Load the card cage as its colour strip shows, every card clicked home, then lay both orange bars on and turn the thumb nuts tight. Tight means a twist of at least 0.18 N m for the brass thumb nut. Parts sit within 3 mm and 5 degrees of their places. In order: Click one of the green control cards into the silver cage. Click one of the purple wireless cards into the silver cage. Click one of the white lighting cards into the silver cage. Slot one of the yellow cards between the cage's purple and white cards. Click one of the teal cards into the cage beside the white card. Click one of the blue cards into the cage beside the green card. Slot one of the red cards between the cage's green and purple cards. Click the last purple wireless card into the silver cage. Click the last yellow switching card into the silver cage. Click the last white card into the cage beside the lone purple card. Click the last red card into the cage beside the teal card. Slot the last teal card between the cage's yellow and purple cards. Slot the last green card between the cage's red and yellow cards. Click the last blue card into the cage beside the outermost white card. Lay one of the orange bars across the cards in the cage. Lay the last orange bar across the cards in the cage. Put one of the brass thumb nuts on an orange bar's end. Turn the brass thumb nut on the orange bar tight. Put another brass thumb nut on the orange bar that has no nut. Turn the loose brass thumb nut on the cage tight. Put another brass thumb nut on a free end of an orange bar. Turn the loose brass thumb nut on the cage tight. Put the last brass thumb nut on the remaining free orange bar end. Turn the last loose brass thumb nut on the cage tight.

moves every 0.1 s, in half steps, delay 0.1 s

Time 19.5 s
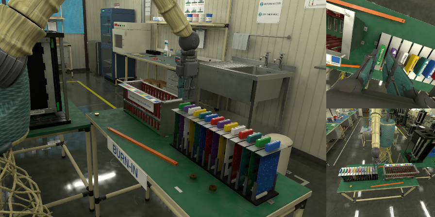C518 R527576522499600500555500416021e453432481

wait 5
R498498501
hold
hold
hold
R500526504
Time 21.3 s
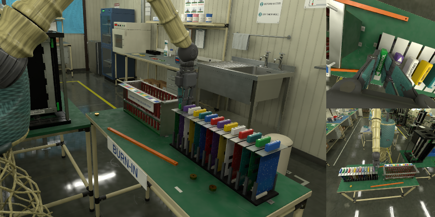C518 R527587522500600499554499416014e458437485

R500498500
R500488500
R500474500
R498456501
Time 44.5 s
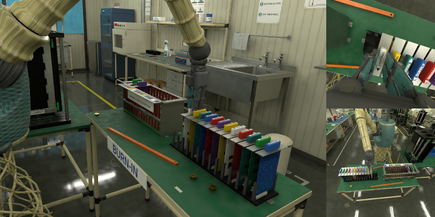C518 R537585508499600499555499416022e477442447

R496506501500500500478
R498500501
hold
hold
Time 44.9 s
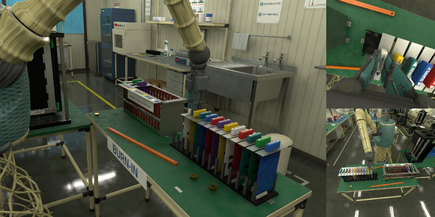C518 R537587508499600499555499416014e478443448

R500496500
R498488501
R498474501
R498456501e484482482
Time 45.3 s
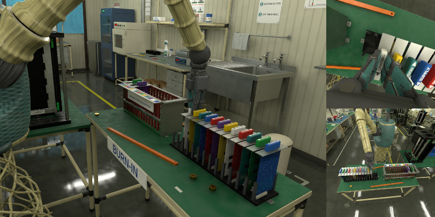C518 R537587508499600499555500416012e478443448

R498442501e480476478
R498432501e476472477
R498424501e471470475
R498404501e465464471
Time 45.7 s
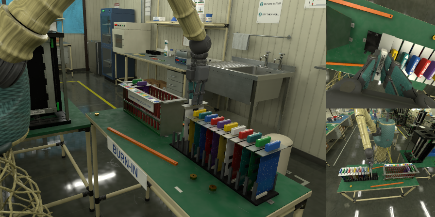C518 R537575508499600499555499416012e474438443

R496386501e457458468
R489376511e452458476
R481376529e451460489
R465392559e455466516
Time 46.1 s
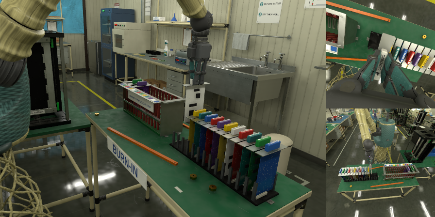C518 R536552509499600499554500416012e465429437

R452416586e458472540
R440444603e463480560
R435468612e470486570
R433484614e474492577
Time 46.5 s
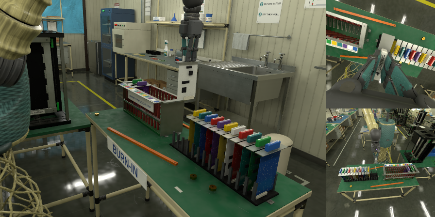C518 R527534526500600498554499416012e455423444

R432492617e476498580
R432498617e476504580
R431500620e475508583
R431500620e475510583
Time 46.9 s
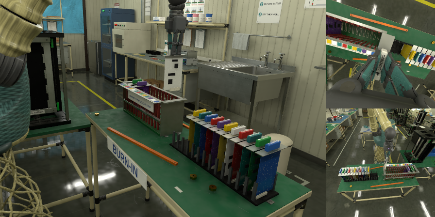C518 R513532550500600498554499416012e450422462

R432500617e474512581
R432500615e472516582
R433500614e470522583
R433498614e471524580
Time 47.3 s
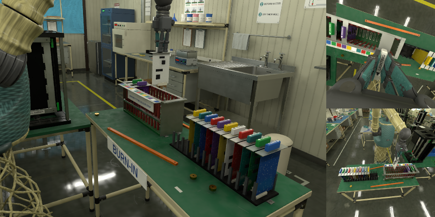C518 R498532576500600498554498416012e443425481

R438500609e473526578
R445504595e476526570
R457510575e481526555
R473516545e491520536
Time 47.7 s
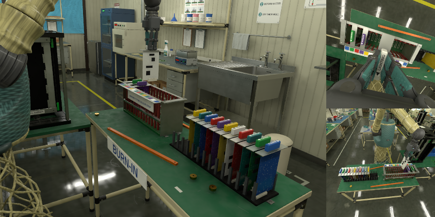C518 R485532599500600498554498416012e437431498

R488518520e498512518
R498512505e503506507
R499506503e501502504
Re501500502
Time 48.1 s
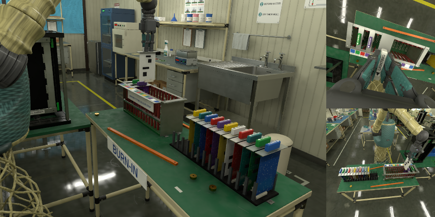C518 R481535606500600498554499416012e436434503

hold
hold
hold
hold
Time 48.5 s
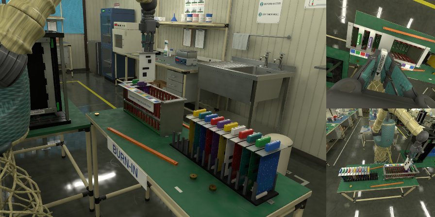C518 R481536606500600499554499416012e436434503

R499522498499500498500
R499544498501500497500
R499552498
R500544500
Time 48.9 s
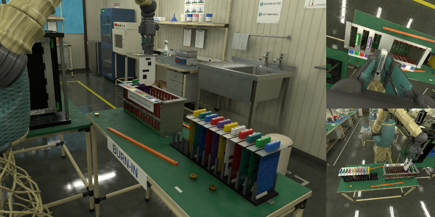C518 R481540606501600499554499416012e436435505

R500536500
R500526500
R500514500
hold
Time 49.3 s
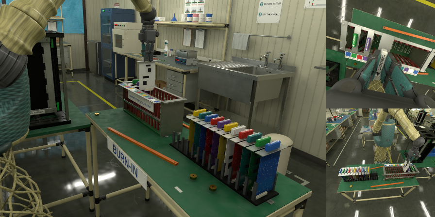C518 R481549606501600499554499416013e437437507

hold
R497498499
R498504501
R500528500
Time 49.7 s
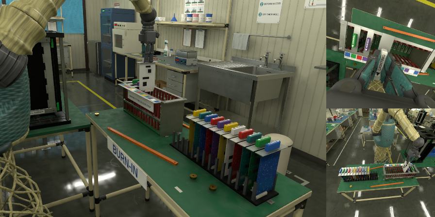C518 R481549605501600499554499416012e437437507

R500558500
R501586502
R501600502e523540530
R500600500e523544530
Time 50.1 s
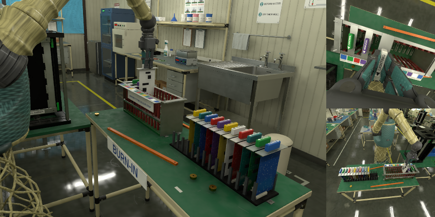C518 R481561606501600499554499416012e439441511

R502594499e518542529
R500576500e515536526
R501556502
R500540500
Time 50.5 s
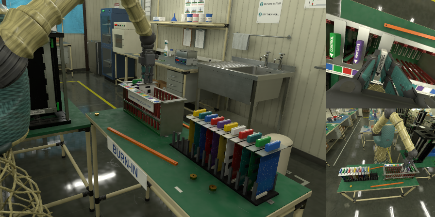C518 R481580605501600499554499416013e443450517

R500528500
R500528500
R501528502
R501524502
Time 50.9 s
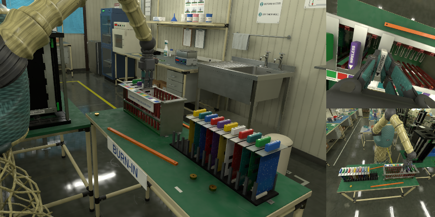C518 R481586605501600499554499416012e445453519

hold
hold
R500512500
R500504500
hold
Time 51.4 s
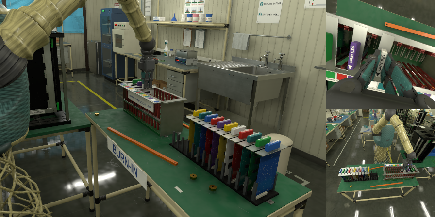C518 R481586605501600499554499416012e444453519

R501502502500500500510
R501502502500500500505
hold
hold
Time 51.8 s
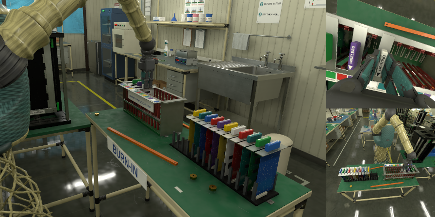C518 R481586606501600499554499416019e444453519

R500500500
R500482500
R500460500
R502436495
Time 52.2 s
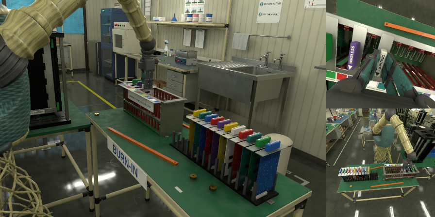C518 R481585605501600499554499416018e444452518

R507428484
R524440458
R542462427498500501504
R558482402e536466428
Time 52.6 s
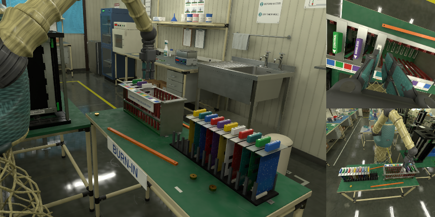C518 R483572601501600499554499416018e443444511

R565494388e544470420
R567500386
R564500389
R565502386
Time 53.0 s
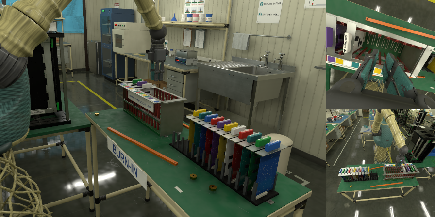C518 R497569579500600499554499416022e451438495

R565502386
R567502386e537490419
R567500387e536492417
R567500386e533494420
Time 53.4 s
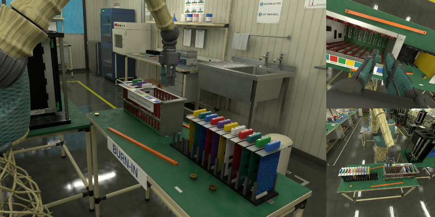C518 R510570554500600499554499416022e459434478

R567500386e529496422
R565500386e529500422
R565502388
R565502388
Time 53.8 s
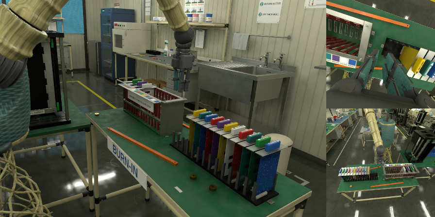C518 R523570533500600499554499416022e466433460

R561506394
R552512408
R541520430e522518457
R524524458
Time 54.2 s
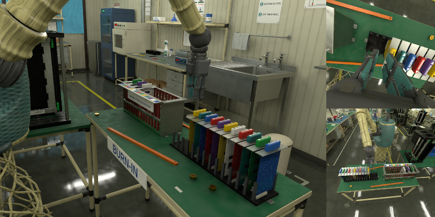C518 R537571509500600499554500416022e471435444

R510524481
R502514495
R500506500
R500500500
